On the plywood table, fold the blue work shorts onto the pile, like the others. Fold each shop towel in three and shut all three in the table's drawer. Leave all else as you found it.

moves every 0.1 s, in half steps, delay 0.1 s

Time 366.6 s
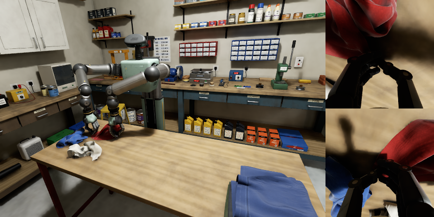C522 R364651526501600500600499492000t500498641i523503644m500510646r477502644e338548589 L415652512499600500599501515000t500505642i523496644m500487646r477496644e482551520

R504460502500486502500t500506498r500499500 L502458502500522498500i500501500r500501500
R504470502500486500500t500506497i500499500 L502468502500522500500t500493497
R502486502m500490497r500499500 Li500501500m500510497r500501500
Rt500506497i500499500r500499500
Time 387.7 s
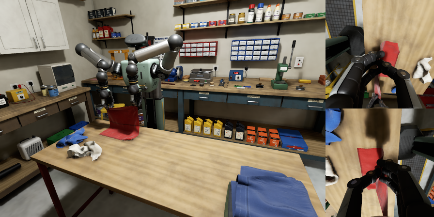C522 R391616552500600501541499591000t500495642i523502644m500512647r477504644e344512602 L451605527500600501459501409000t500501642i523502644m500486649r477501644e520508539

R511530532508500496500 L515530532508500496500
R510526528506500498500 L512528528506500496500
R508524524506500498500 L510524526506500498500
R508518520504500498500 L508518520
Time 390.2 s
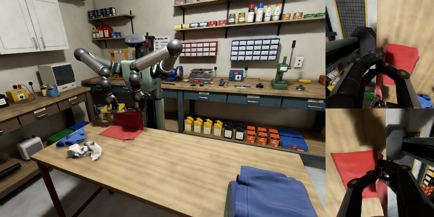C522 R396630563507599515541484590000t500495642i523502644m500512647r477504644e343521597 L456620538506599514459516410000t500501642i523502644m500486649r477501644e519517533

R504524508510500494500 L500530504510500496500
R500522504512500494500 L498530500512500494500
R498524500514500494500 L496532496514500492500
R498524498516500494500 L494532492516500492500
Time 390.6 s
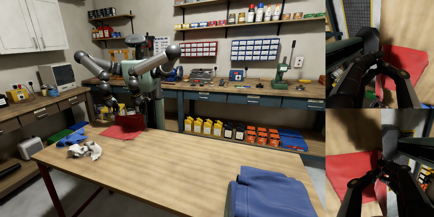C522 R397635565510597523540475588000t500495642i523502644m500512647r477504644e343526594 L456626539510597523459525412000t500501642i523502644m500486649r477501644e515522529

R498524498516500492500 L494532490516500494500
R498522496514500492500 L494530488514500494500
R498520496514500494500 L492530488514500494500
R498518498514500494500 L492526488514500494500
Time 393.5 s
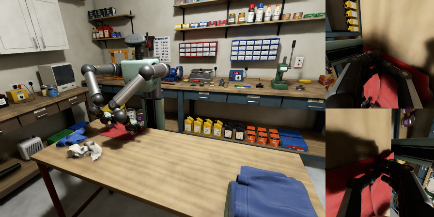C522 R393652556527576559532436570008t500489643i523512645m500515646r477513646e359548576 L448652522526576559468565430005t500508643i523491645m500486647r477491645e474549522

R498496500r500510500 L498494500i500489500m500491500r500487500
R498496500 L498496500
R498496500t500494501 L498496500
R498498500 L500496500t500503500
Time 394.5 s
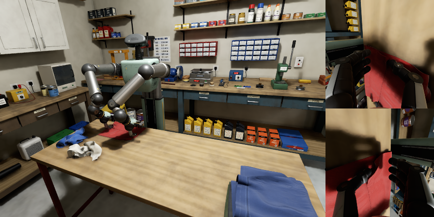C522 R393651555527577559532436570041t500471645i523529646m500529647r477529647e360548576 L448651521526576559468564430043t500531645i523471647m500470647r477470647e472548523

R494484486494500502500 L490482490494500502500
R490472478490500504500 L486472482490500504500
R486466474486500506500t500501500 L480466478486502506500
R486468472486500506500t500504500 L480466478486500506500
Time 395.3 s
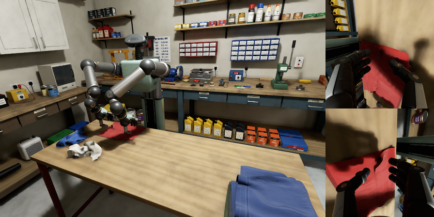C522 R388643544522586546540449576043t500468645i523529646m500529647r477529647e358540578 L441643513521586546464551421043t500531645i523471647m500470647r477470647e476540523

R490498486486524512500 L482498500482500508500
R492498486486526514500 L482498500482500508500
R492500486486526514500 L480498502482500508500
R490500486486526514500 L480498504484500508500
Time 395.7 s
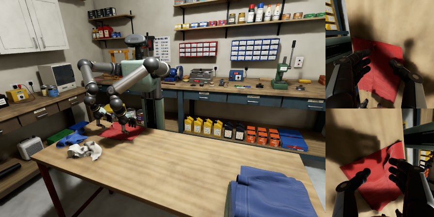C522 R386643540520592533558462572043t500469645i523529646m500529647r477529647e351540582 L437643512516593534462538416043t500531645i523471647m500470647r477470647e482538523

R490500488486526514500 L482500504484500508500
R492500490486526514500 L482500504482500508500
R492500490486524514500 L482500504482500510500
R492500490486524514500 L482500506484500508500
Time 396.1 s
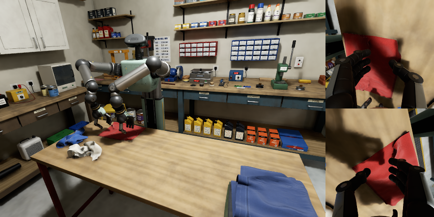C522 R384643537515597520575476562043t500469645i523529646m500529647r477529647e346540585 L433643512511597522460524412043t500531645i523471647m500470647r477470647e486537522

R492498488486526514500 L480500506484500508500
R492500490488526514500 L480500504482500508500
R492500490488524512500 L482500504484500508500
R494500490488522510500 L484500504486500506500
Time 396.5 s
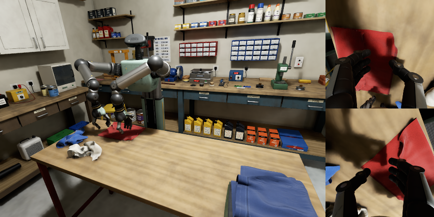C522 R382644534507599508587490548043t500469645i523529646m500529647r477529647e343540587 L428644512505599509459511410043t500531645i523471647m500470647r477470647e488536522

R496500492490518510500 L488500504488500506500
R496500496494512508500 L492498504490500504500
R498498498496506504500e508496496 L496498502494500502500
hold
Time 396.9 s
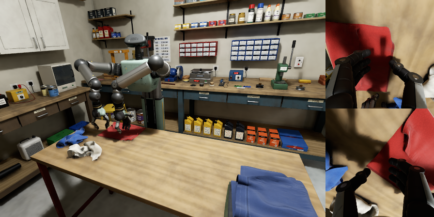C522 R380644531501600501593499536043t500469645i523529646m500529647r477529647e343540587 L425644513501600501458501409043t500531645i523471647m500470647r477470647e489535522

hold
R500500502500500500500
hold
B496501500
R502498504 B484505501
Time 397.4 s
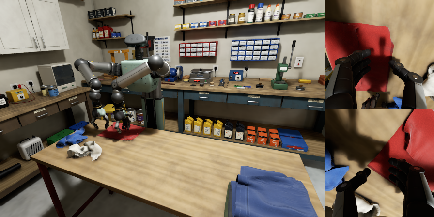C522 R380644531500600500594500535043t500469645i523529646m500529647r477529647e343539587 L425644513500600500458500409043t500531645i523471647m500470647r477470647e489535522

B469509502
B458512503
B454513504
B460512504
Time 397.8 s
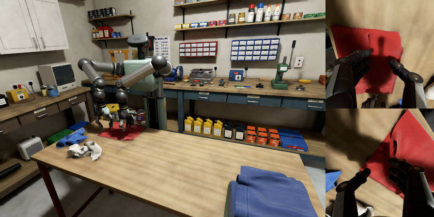C522 R388644539500600500593499536043t500469645i523529646m500529647r477529647e351538596 L433644521501600500459500409043t500531645i523471647m500470647r477470647e497535531

B473508502
B490503500
hold
hold
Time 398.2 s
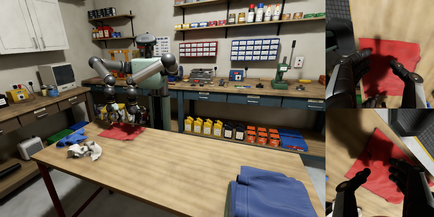C522 R399643550500600500593501536043t500469645i523529646m500529647r477529647e361539604 L444643532500600499459499409043t500531645i523471647m500470647r477470647e506536541

hold
hold
hold
hold
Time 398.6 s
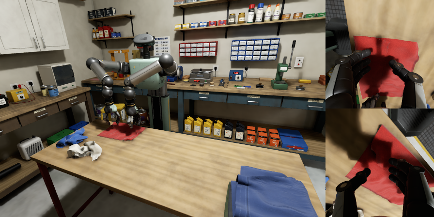C522 R397644548500600500593500536043t500469645i523529646m500529647r477529647e360539604 L442644530501600500460500409043t500531645i523471647m500470647r477470647e506535541

hold
hold
hold
R502498508498496502500t500498500i500503500m500503500r500502500 L504498506498500502500t500502500i500498500m500498500r500498500
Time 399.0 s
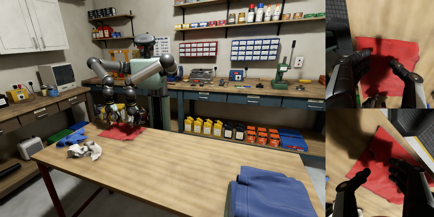C522 R397644548500600500593500536043t500469645i523529646m500529647r477529647e360539604 L443644530500600500460500409043t500531645i523471647m500470647r477470647e506535541

R502496514496492504500t500494500i500506500m500506500r500506500 L506498512494500502500t500506500i500494500m500495500r500495500
R504498520492486506500t500491500i500509500m500509500r500509500 L510498516492500504500t500509500i500491500m500491500r500491500
R502500526490480508500t500491500i500509500m500508500r500509500 L512498518490500504500t500509500i500491500m500491500r500491500
R503500534488476510500i500506500m500506500 L516500524486500506500
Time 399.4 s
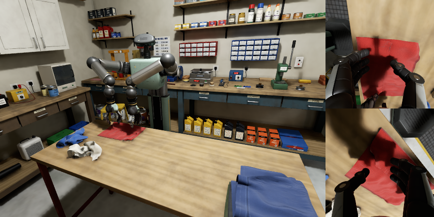C522 R398644551498600497591503542052t500465645i523534646m500534647r477534647e359538605 L444644532499600496459496409052t500535645i523466647m500466647r477466647e508535541

R505498538488474510500 L516500528484500508500
R505500540488474510500 L518500528486500508500
R503500540488474512500 L518500526486500506500
R505500538486472512500 L518500526484500506500
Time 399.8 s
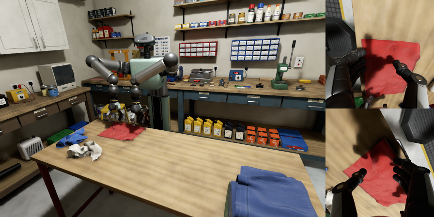C522 R398644558492599487581514557063t500459645i523540646m500540647r477540647e357535608 L447644537494599486460485410063t500541645i523461646m500460647r477460646e513534541

R505502536486472512500 L516500526484500506500
R505502534488474512500e500488504 L516502526484500506500
R504502530488474510500e504490502 L514502524486502506500
R506502526488472510500 L512504522486502508500
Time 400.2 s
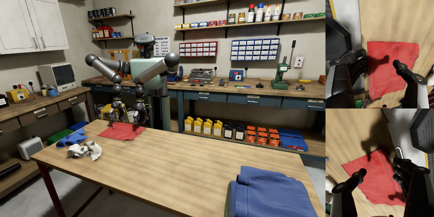C522 R399645565486596476566527570063t500459645i523540646m500540647r477540647e356532610 L450645542489596475461472412064t500541645i523460646m500460647r477460646e515534541

R506504524488474512500 L510506518484500508500
R506516520488478514500 L508516518484500506500
R506530516486484514500 L506528516484500506500
R504540512488486512500 L506538512486500506500
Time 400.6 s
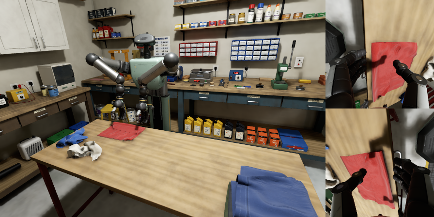C522 R400647569483592464548539578063t500459645i523540646m500540647r477540647e358532608 L452647545484592464462460416064t500541645i523460646m500460647r477460646e512535540

R504540510490488510500e512548474 L504540510488500506500e484558486
R504532508492490508500e504548482 L502532510490500506500e492554488
R504520506494494506500e496542490 L502522506
R502508504e496522496 L502508506496500502500
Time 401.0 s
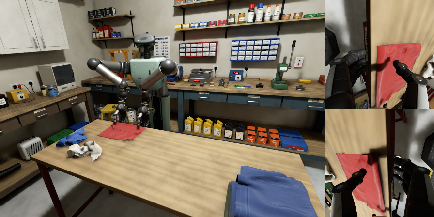C522 R401655571480587456537549579063t500459645i523540646m500540647r477540647e361541603 L453655547480587456464451420064t500541645i523460646m500460647r477460646e508545538

R500502504
L500498502
hold
hold
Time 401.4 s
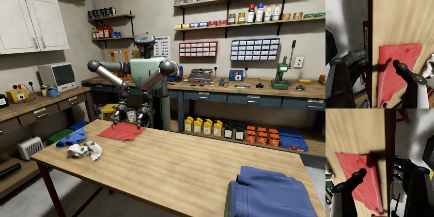C522 R401656571479587454536550579063t500459645i523540646m500540647r477540647e361544602 L453656548479586454464450421064t500541645i523460646m500460647r477460646e506547538

hold
R500504500 L500504502
R500510498 L500512502
R498512498 L500514502e506522496
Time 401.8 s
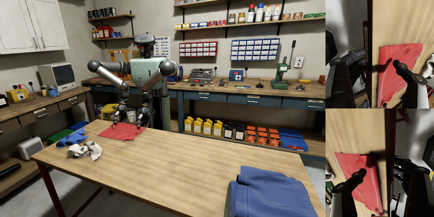C522 R401657571479587454536550579063t500459645i523540646m500540647r477540647e361544602 L453657547479586454464450421064t500541645i523460646m500460647r477460646e506547538

R498512498 L500512500502498500500e508522496
Le512518496
L502502502500500500500
hold
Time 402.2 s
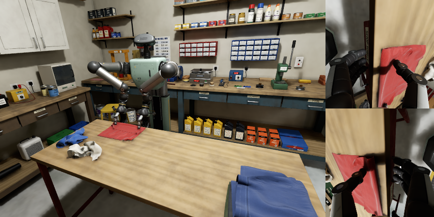C522 R400659570479587455536550579063t500459645i523540646m500540647r477540647e361546602 L453659547480587455465451421064t500541645i523460646m500460647r477460646e508551537

hold
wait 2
R502500502
hold
R502498502
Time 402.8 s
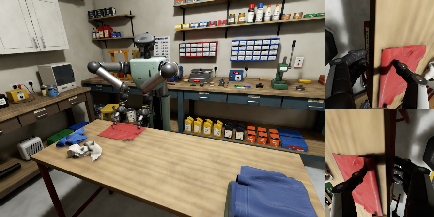C522 R400659570479587455536550579063t500459645i523540646m500540647r477540647e361546602 L453659547480587455464450421064t500541645i523460646m500460647r477460646e508551537

hold
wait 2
L498498502
R500500502500498500500
R500502502 L498500502
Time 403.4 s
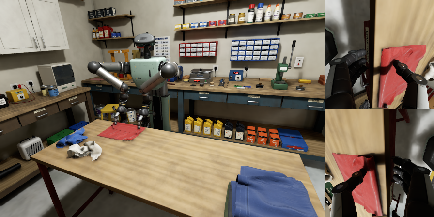C522 R401659570479587454536550579063t500459645i523540646m500540647r477540647e361546601 L453659547480587455464450421064t500541645i523460646m500460647r477460646e508551537

hold
R500500502 L500502502
R500500502
R502502506 L502500506
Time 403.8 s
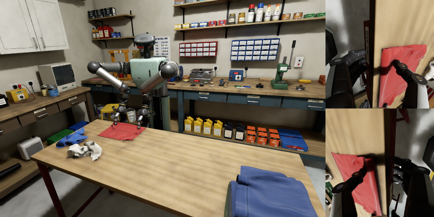C522 R400659570480587454535550579063t500459645i523540646m500540647r477540647e360547602 L453660547480587455464450421064t500541645i523460646m500460647r477460646e508552537

R504502512 L504500512
R506500516 L506502516
R508500516 L508502516
R508502516 L508500516
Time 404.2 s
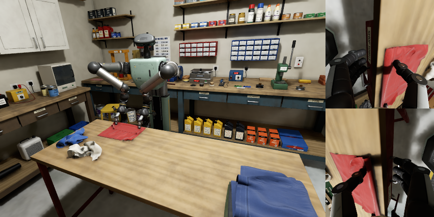C522 R401660572480587454535550579063t500459645i523540646m500540647r477540647e361547601 L454660549479587455464450421064t500541645i523460646m500460647r477460646e506552537

R508502518 L506500516
R506500518 L506502514
R506500516 L506502516
R506500516 L506500516
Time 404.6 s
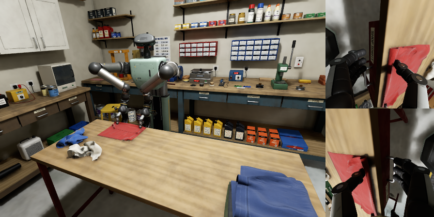C522 R403660575480587454535550579064t500458645i523540646m500540647r477540647e363548600 L455661552479587455464450421064t500542645i523460646m500460647r477460646e505553537

R508500516 L506500516
R508500516t500501500m500499500 L508500514t500499500i500501500m500501500r500501500
R506500514t500505500i500498500m500497500r500498500 L506500514t500495500i500503500m500503500r500503500
R504498512t500502500i500499500m500499500r500499500 L504498512t500499500i500501500m500501500r500501500
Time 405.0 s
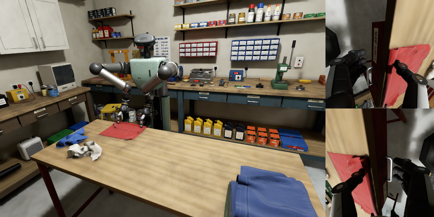C522 R404661578480587454535550579064t500458645i523540646m500540647r477540647e365549598 L456661555479587455464450421064t500542645i523461646m500460647r477460646e502554538

R504498512t500505500i500496500m500496500r500496500 L504496512t500496500i500504500m500504500r500504500
R504496508t500505500i500495500m500495500r500495500 Lt500495500i500505500m500505500r500505500
Rt500505500i500495500m500495500r500495500 L500496502r500505500
R500496500t500505500i500495500m500495500r500495500 L498496498t500495500i500505500m500505500r500505500
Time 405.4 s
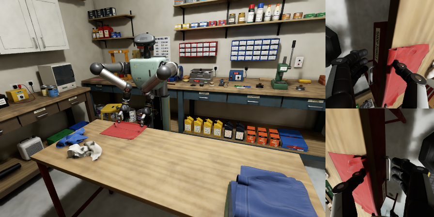C522 R405660580480587454535550579057t500461645i523536646m500535647r477536647e367549597 L457661556479587455464450421056t500538645i523465647m500465647r477465647e500554538

R498496498t500505500i500495500m500496500r500495500 L498496498t500495500i500504500m500504500r500504500
R498496496t500505500i500495500m500495500r500495500 L498496498t500495500i500505500m500505500r500505500
R498496496t500505500i500496500r500496500 L498496498t500495500i500504500m500504500r500504500
R498496498t500505500i500495500m500495500r500495500 L498496498t500495500i500505500m500506500r500505500
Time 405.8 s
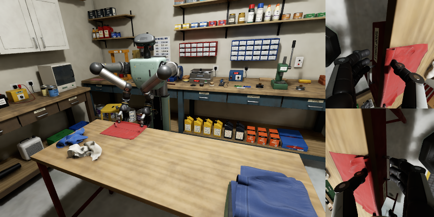C522 R404660579480587454535550579047t500465645i523530647m500530647r477530647e366548598 L456660555479587455464450421047t500534645i523470647m500469647r477470647e501553538

R500496498t500505500i500496500r500496500 L498496498t500495500r500504500
R500496498t500505500i500495500m500495500r500495500 L500496498t500494500i500505500m500505500r500505500
R498496498t500505500i500496500r500496500 L500496498t500494500
R498496498t500505500i500495500m500495500r500495500 L498496498t500494500i500505500m500505500r500505500
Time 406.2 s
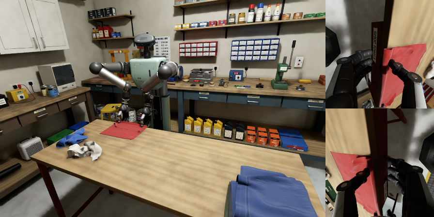C522 R404659578480587454535550579038t500470645i523525647m500525647r477525647e365548598 L456659554479587455464450421036t500528645i523475647m500475647r477475647e502553538

R500496498t500505500 L498496498t500498500i500501500m500502500r500501500
R500498498t500505500 L498496500t500493498i500503499m500504499r500503499
Rt500502500 Lt500499500i500501500m500501500r500501500
Rt500506498i500497499m500496499r500497499 L500498502t500494498i500503499m500503499r500503499
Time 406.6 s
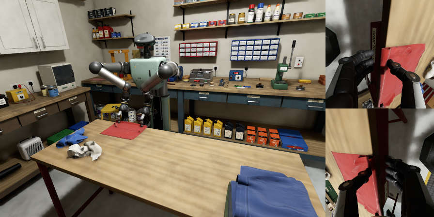C522 R404659577480587454535550579029t500474645i523521646m500521647r477521647e364547599 L456659553480587455464450421027t500524645i523478646m500479647r477478646e503552538

Rt500503500i500499500m500499500r500499500 Lt500500501i500500501m500500501r500500501
Rt500505499i500498500m500497499r500498500 Lt500497499i500501500m500502499r500501500
Rt500509498i500496499m500496499r500496499 Lt500501500i500500501m500499500
Rt500500501i500501500m500500501r500501500 Lt500501501
Rt500501500m500503500
Rt500500501i500503501
